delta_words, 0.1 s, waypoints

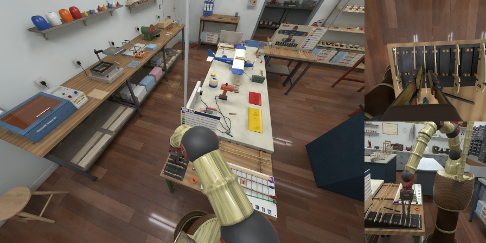R -39 959 381, 0 100 -1, 34 1 94, 17. Base. Camera 1039, 0 78 62, 100 0 0

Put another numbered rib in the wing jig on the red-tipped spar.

R right 0 tipaway 0 B500501500
